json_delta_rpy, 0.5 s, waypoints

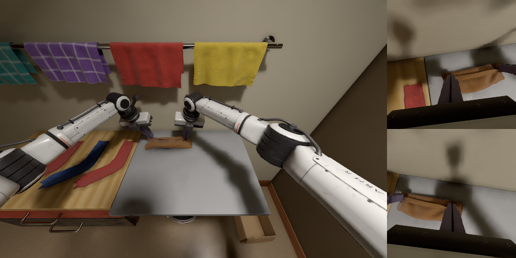R 645 44 812, 27 18 -95, 6 -98 -17, 2. L 642 231 812, 27 -17 -95, -4 -98 17, 2. Base. Head 0 42. Camera 154 0 1300, 74 0 -67, 0 -100 0

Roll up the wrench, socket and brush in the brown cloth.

{"right": {"position": {"x": 9.7, "y": -1.2, "z": -6.5}, "rotation": {"roll": 0.1, "pitch": -6.7, "yaw": -0.5}, "grip": 0.03}, "left": {"position": {"x": 10.2, "y": 1.6, "z": -5.6}, "rotation": {"roll": 0.3, "pitch": -6.5, "yaw": 0.3}, "grip": 0.00}}
